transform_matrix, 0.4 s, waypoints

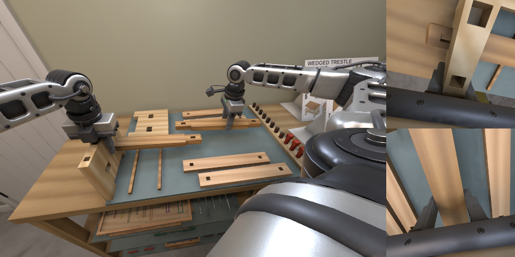R 365 -469 94, 4 3 -100, 82 -57 1, 46. L 504 -52 123, 2 1 -100, -54 -84 -2, 22. Base. Camera 104 -56 460, 57 -51 -64, -66 -75 0
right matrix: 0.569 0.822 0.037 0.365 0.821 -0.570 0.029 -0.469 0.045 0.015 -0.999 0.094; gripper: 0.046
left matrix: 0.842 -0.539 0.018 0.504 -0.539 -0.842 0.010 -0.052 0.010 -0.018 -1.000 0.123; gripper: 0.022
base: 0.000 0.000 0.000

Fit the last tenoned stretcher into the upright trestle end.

right matrix: 0.574 0.818 0.040 0.337 0.817 -0.576 0.040 -0.310 0.056 0.010 -0.998 0.122; gripper: 0.034
left matrix: 0.843 -0.538 0.012 0.504 -0.538 -0.843 0.007 -0.052 0.006 -0.012 -1.000 0.123; gripper: 0.011
